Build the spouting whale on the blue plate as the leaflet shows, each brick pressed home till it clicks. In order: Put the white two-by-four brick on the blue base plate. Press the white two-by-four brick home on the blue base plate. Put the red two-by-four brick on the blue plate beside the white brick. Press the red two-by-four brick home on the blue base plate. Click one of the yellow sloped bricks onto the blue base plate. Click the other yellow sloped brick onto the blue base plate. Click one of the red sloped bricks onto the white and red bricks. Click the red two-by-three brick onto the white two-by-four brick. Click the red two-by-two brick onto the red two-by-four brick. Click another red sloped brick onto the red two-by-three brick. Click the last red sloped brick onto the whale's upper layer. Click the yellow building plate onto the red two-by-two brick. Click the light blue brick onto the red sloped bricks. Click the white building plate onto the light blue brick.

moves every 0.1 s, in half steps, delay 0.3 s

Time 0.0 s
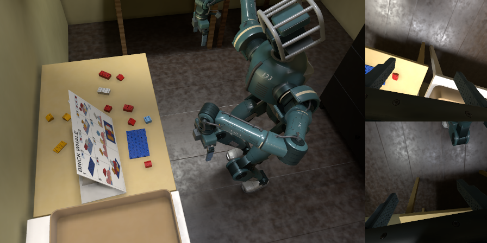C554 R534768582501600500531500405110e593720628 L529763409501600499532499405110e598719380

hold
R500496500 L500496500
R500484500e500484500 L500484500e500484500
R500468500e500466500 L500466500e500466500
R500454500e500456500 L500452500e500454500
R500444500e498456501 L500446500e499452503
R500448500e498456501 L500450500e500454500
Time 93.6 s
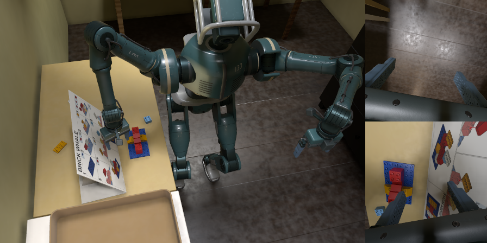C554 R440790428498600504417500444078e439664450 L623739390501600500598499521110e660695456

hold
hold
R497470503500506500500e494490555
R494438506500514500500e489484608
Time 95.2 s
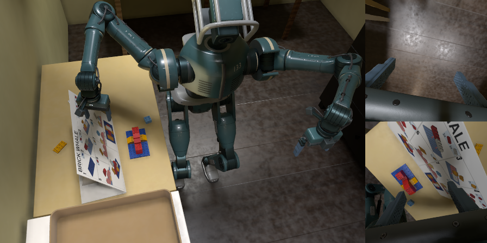C554 R420749433501600503403501525078e425689505 L624739390500600501598499521110e660695456

R401548496501578504500e485502469
R418586514501576504500
R435610525499572504500
R442618529499570504500
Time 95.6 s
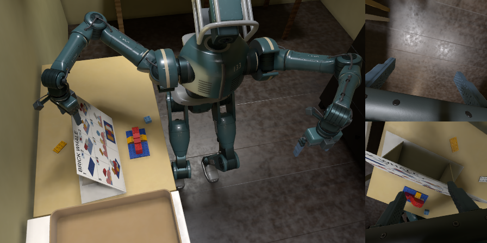C554 R396747429503600501431501572078e420691497 L624739390501600500598499521110e660694456

R447618529499568503500
R447618529499568503500
R447618531499568504500
R447616531501566504500
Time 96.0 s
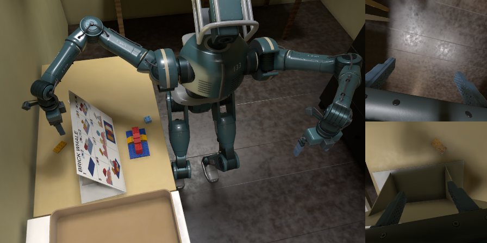C554 R383770434502600500476500597078e418695495 L624739390501600500598499521110e660695456

R449616530501564502500
R454612526501560502500
R468594517501542502500
R482570508501522502500
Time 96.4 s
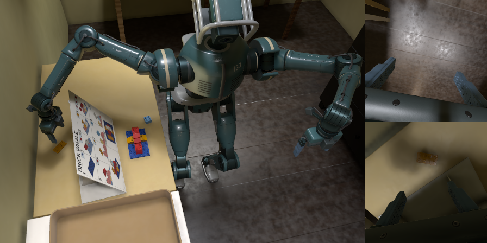C554 R370798441501600500531500595078e413702487 L624739390500600501598499521110e660695456

R492536503
R498512501
hold
hold
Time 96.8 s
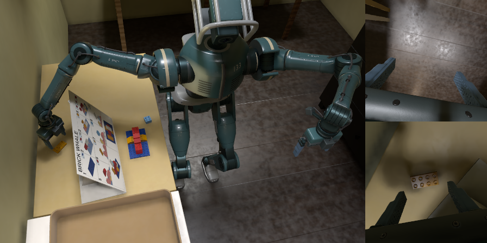C554 R365813444500600500550500586078e410710479 L624739390501600501598499521110e660695456

hold
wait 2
R503500501
hold
hold
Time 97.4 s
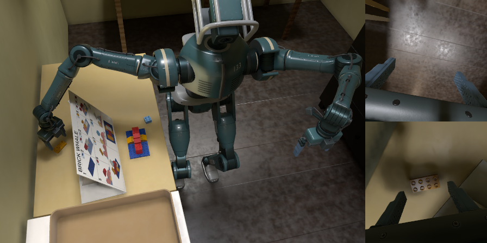C554 R365813444500600500550500587078e410710479 L624739390501600501598499521110e660695456

hold
R497520497500504500500e498516494
R495542493
R497548492500504500500
R499540496500502500460
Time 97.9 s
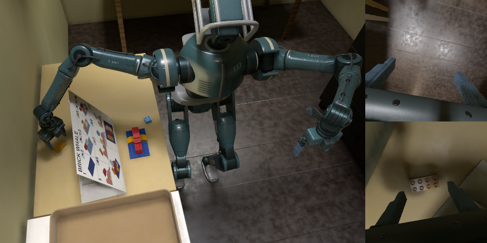C554 R366814444500600500550500586078e410711479 L624739390501600501598499521110e660695456

R500522500500500500460
R500508500500500500460
R500500500501500502460
R500500500501500502490
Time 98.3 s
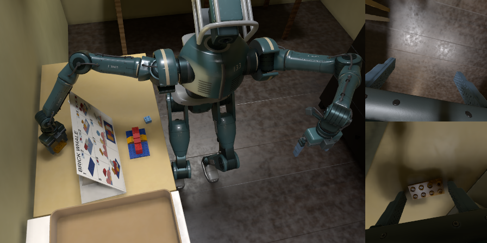C554 R365823443500600500552500585068e409716474 L624739390501600501598499521110e660695456

R500500500500500500490
R500496500500500500490
R502472499500498500500
R506440494500494500500
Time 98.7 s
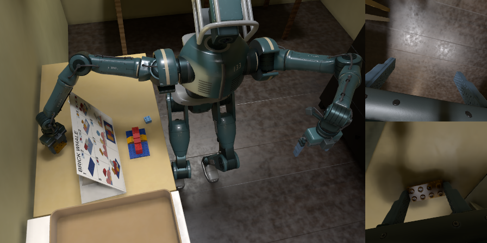C554 R365823443500600500552500585063e409716474 L624739390501600501598499521110e660695456

R521414476500480500500
R537402453499464498500e512452536
R547398439499452498500e512458530
R551400434500446500500e512466521
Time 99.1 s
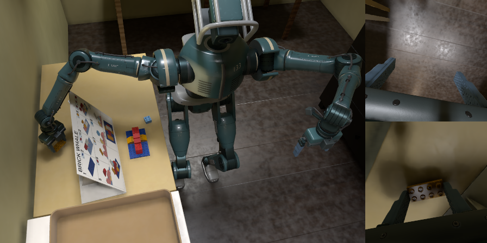C554 R367812441499600500547500588063e410709479 L624739390501600501598499521110e660695456

R554402430500446500500e508474512
R556402430499446498500
R554400430499446498500
R555402432501446497500
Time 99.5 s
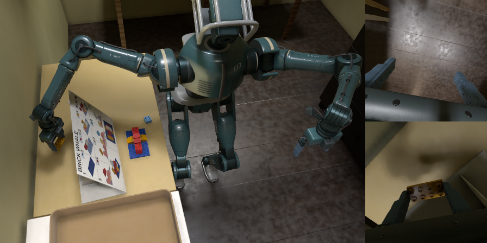C554 R376793429499600500516500599063e412702484 L624739390501600501598499521110e660695456

R555402432502446499500
R554404430500446500500
R554404430499446498500e491514463
R557404432499444498500e491520455
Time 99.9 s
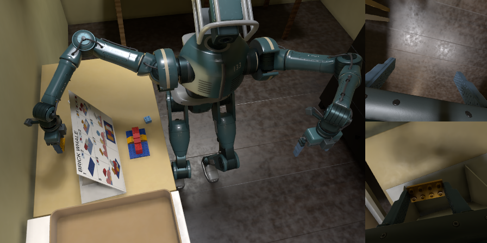C554 R387772415500600500477500597063e413699482 L624739390501600501598499521110e660694456

R569412438499440498500e491524450
R584428450499438498500
R604464477499436498500
R618502506500438500500
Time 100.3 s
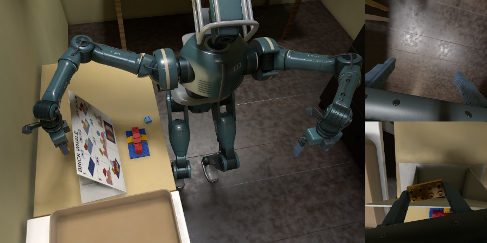C554 R401750399499600500436500577063e411702473 L624739390501600501598499521110e660695456

R624526523500440500500
R623540525501442497500
R614554505501440497500
R605566478501438497500
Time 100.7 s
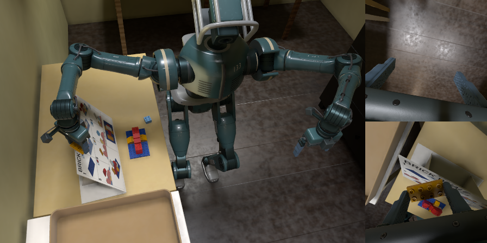C554 R421746397499600499411499545063e411703471 L624739390501600501598499521110e660695456

R585576445501440497500
R561580420499442498500
R546582408499446498500
R539582412500450500500
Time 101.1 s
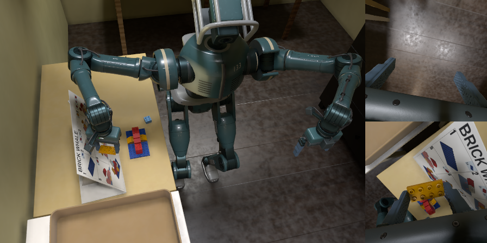C554 R446760394500600500400500498063e410712460 L624739390501600500598499521110e660695456

R527576438500466500500e527564438
R513562466498482501500
R502534487
R501514497498498501500
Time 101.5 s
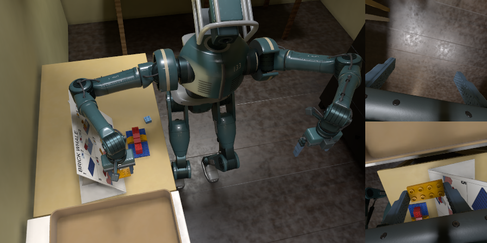C554 R454777377501600501407501464063e415731440 L624739390501600501598499521110e660694456

hold
hold
hold
B496504497
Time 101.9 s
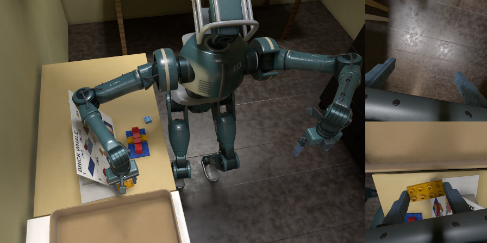C554 R455781376500600500408500461063e416732440 L624739390501600501598499521110e660694456

B488510491
B478518484
B470525479
B464530475
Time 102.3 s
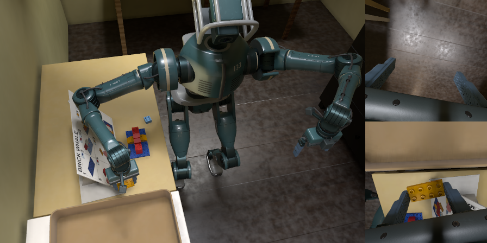C554 R454782381500600500407500462063e416732443 L624739392501600501598499520110e661694457

R500498500 B460534472
B458536470
B458536469
B460533471
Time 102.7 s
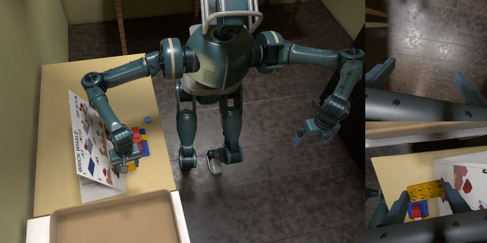C554 R456781405500600500405500469063e422732468 L626739404501600501599499512110e667694465

B464530474
B470525479
B478519484
B486512490
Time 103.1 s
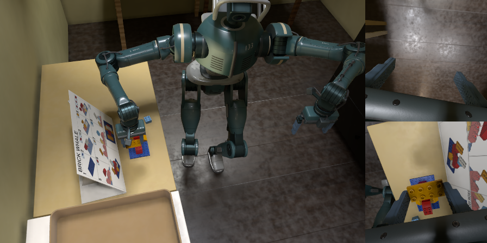C554 R459781429500600499403500477063e431732498 L628739415501600500600499505110e675694473

R499502498502500499500
hold
hold
hold
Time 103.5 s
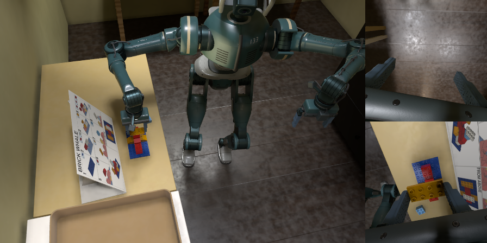C554 R461781439500600500402500480063e436732509 L630739420501600500600499501110e678694477

hold
hold
hold
R500494500
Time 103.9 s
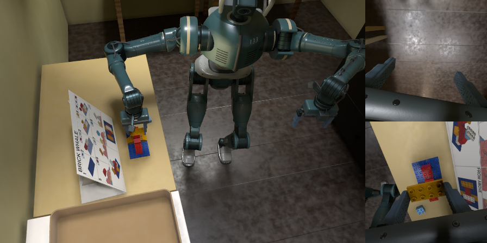C554 R461781439501600500402501480063e435732509 L629739419501600500600499502110e678694477

R500496500
R499536498
R499586498
R499610498
R499606498
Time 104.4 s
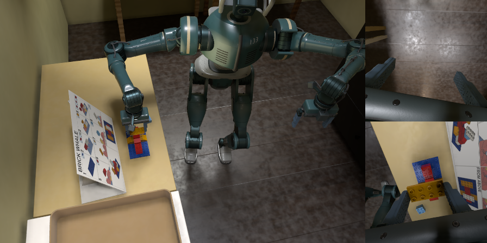C554 R461786439501600500402501480063e435733509 L629739419501600500600499502110e678694477

R499586498
R497560499
R500532500500498500500
hold
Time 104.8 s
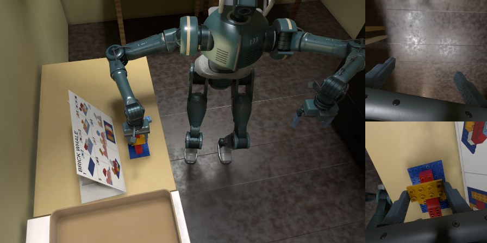C554 R461804438501600500402501480063e437738508 L629739419501600500600499502110e678694477

R500500500
hold
hold
hold
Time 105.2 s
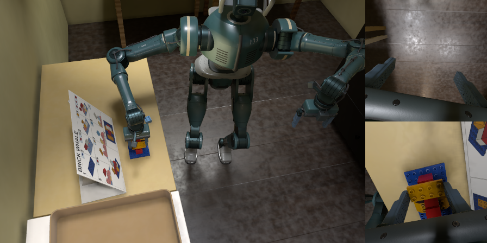C554 R460808438501600500402501479063e437740508 L629739419501600500600499502110e678694477

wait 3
R498506501
R496512501500498500500
R499514503
R500510500
R500506500
R499502503
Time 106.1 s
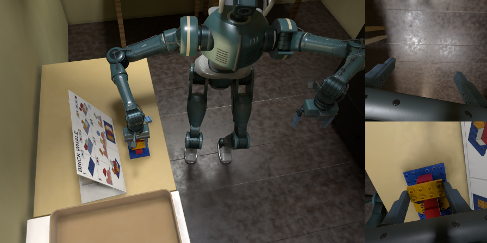C554 R460810438501600501402501478063e437740508 L629739419501600500600499502110e678694477

R498500501
R497500499
R499502496
R501502497
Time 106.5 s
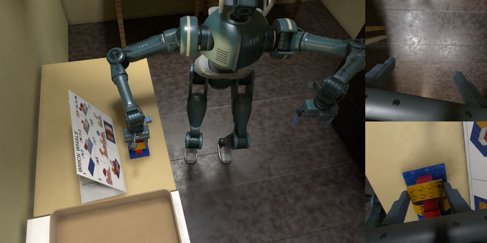C554 R460811439501600500402501478063e437740508 L629739419501600500600499502110e678694477

R504502499
R504502501
R501506502
R499512503
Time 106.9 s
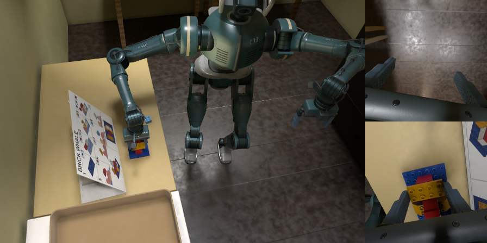C554 R460811438501600500402501478063e437741508 L629739419501600500600499502110e678694477

R499516503
R498522501
hold
hold
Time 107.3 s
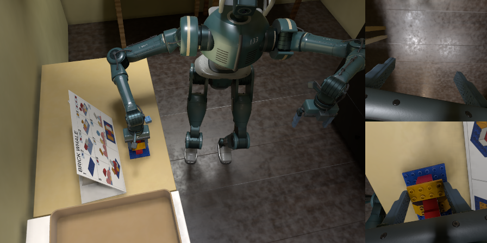C554 R460811438501600500402501478063e437741508 L630739419501600500600499502110e678694477

hold
R499508503
R499502503
R498500501
R498500501500500500515
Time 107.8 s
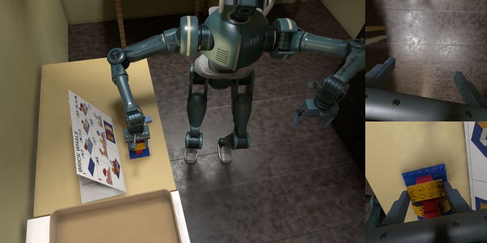C554 R460812438501600500402501478063e437741508 L629739419501600500600499502110e678694477

hold
hold
hold
R500496500
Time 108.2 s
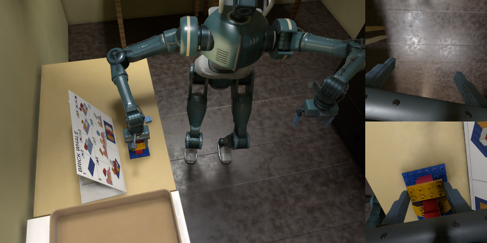C554 R460812438501600500402501478072e437741508 L629739419501600500600499502110e678694477

R501476504
R502456512501498502468
R506452542501494502500
R514464576500490500500
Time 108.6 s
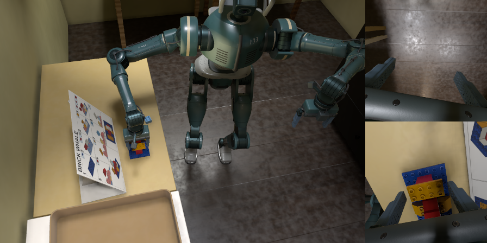C554 R460810439501600500402501478078e437740508 L629739419501600500600499502110e678694477

R518484600500488500500
R519502610500486500500
R520510612502486499500
R520514612501486497500
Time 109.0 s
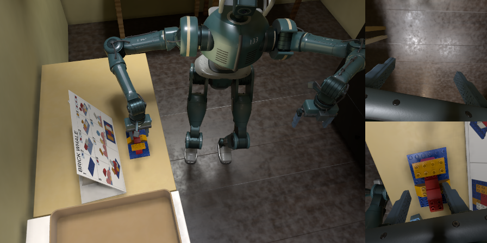C554 R463803452500600500404500472050e433726518 L629739419501600500600499502110e678694477

R519522603499486498500
R517532592500488500500
R513540561502492499500
R506542530
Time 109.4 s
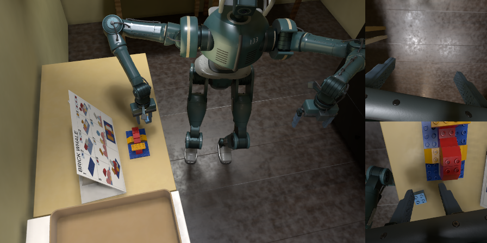C554 R467806476500600500407500463046e434707527 L629739419501600500600499502110e678694477

R501530510
hold
hold
hold
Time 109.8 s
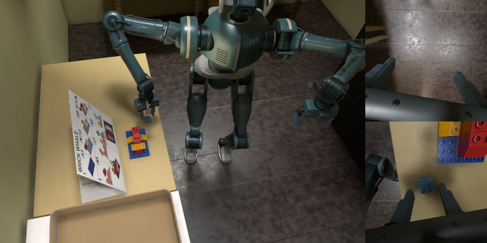C554 R469813484501600500409501460046e434707527 L629739419501600500600499502110e678694477

hold
hold
R498518501498498501500
R499534503
R499540504500498500500
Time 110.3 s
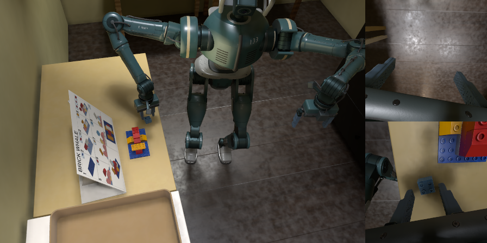C554 R469813484501600501409501460046e434707527 L629739419501600500600499502110e678694477

R501536504
R501522502
hold
hold
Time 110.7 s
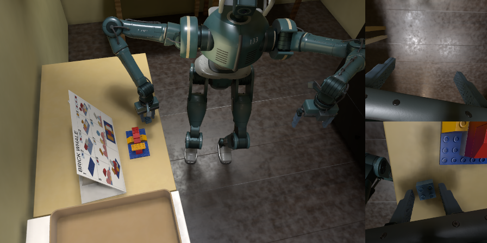C554 R468821485500600500409500458046e433713525 L629739419501600500600499502110e678694477

R500500500500500500460
R500500500500500500460
R500500500500500500460
hold
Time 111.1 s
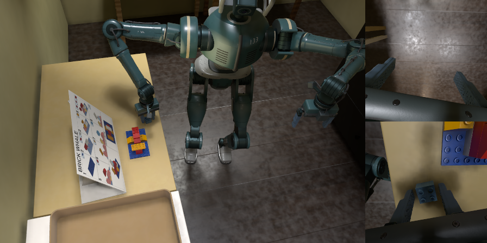C554 R468822485500600500409500458035e433714524 L629739419501600500600499502110e678694477

R499496498
R497474499
R495450493500502500500
R486430473500506500500e507460521
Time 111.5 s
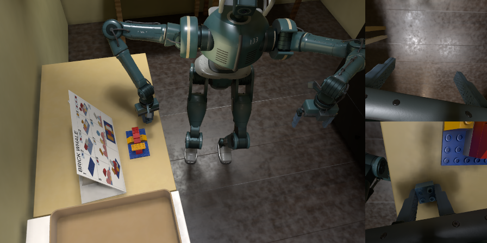C554 R468821485500600500409500458031e433713524 L629739419501600500600499502110e678694477

R476422449500512500500
R466426427500516500500
R462440416500518500500
R461454412500520500500
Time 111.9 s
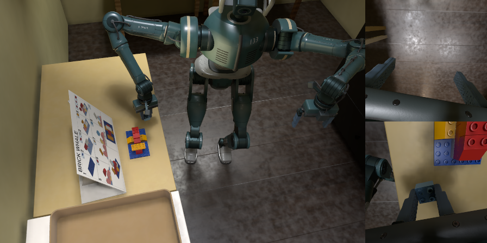C554 R466808479500600500407500462031e435706528 L629739419501600500600499502110e678694477

R463470418500518500500
R474502443500512500500
R486530471500506500500
R495530491
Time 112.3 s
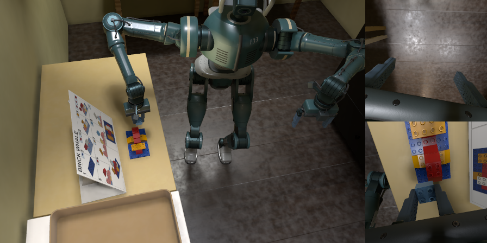C554 R457798460500600500403500476031e433712525 L629739419501600500600499502110e678694477

hold
hold
hold
R500508500
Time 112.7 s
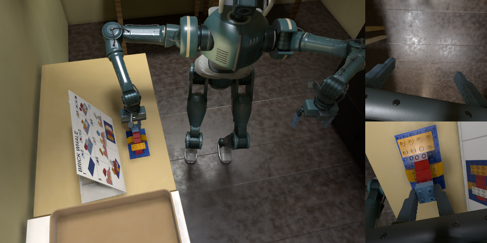C554 R456802458500600500403500477031e433718523 L629739419501600500600499502110e678694477

R500514500
R500514500
R500510500
hold
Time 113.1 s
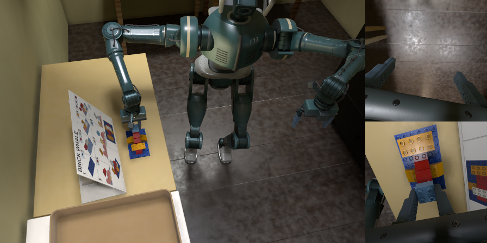C554 R456804458500600500403500477031e433718522 L629739419501600500600499502110e678694477

R501502502
R498502501
R497502499
R501502496
hold
